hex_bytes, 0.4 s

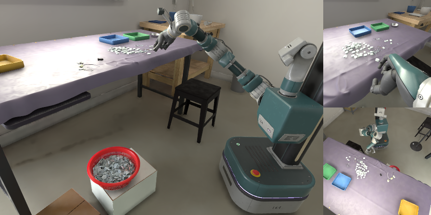R -23 254 1022, -55 83 -4, -4 3 100, 20, tips 17 22 107, 17 71 108, 6 43 74, -10 40 66, -21 39 59. Camera 994, 4 50 86, 100 -8 0

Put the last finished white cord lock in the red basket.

833B4496373F6DD8EBCB0800800800800800800800800800800800800800800800
